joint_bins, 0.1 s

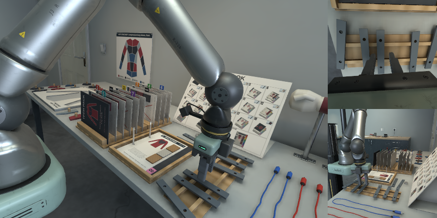R joints 16 33 -37 111 36 47 10, 391 -324 51, 8 6 -99, 99 10 9, 32. Torso joints 503. Camera 12 -493 349, 71 62 -33, 68 -73 8

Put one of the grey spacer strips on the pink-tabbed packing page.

124 130 125 127 125 128 136 75 128
